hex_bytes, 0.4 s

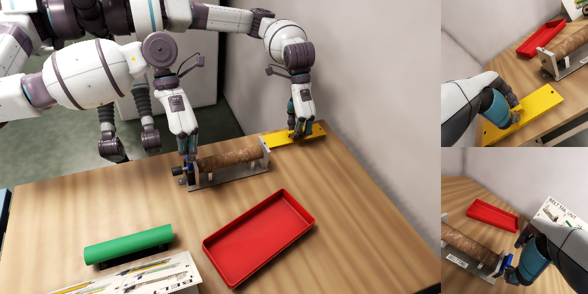R -74 564 494, 0 100 0, 31 0 -95, 39, tips 21 17 153, 22 98 154, 8 54 93. L 283 677 680, 0 100 -1, -31 1 95, 8, tips 21 -43 153, 30 -71 154, 5 -72 155. Base. Camera 717, 3 75 66, 100 -3 0

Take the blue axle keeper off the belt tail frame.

80281E96A800800800DA78018AB80080F74A801800800800800800806800800800E8E7EE9228598067448437F6783830800800800
